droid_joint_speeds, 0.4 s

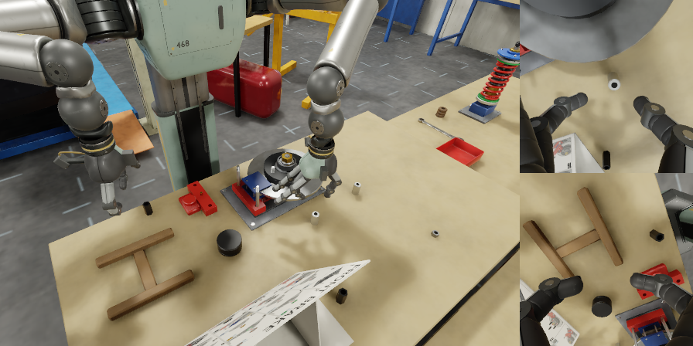R joints 114 73 -115 133 -84 3 -7, 372 -344 192, 0 0 -100, -91 42 0, 47, tips 0 -33 129, 23 103 129, 0 32 130, -23 102 129. L joints 102 16 -121 90 -63 11 46, 548 94 114, 0 2 -100, 46 89 1, 52, tips 0 40 145, 23 -99 132, 0 -29 146, -23 -101 131. Torso joints 798. Base. Camera 942 -350 707, -61 42 -67, 55 83 1

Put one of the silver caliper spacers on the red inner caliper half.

[0.00, 0.01, 0.00, 0.00, 0.00, 0.00, 0.00, 0.62, 0.000, 0.000, 0.000, 0.000, 0.000, 0.000, 0.000, 0.000, 0.000, 0.000, 0.000, 0.000, -0.14, -0.03, -0.03, -0.22, 0.03, -0.02, 0.08, 0.71, 0.000, -0.012, 0.000, 0.000, 0.000, 0.000, 0.000, 0.021, -0.002, 0.000, 0.002, 0.001, 0.000, 0.000, 0.000, 0.000]
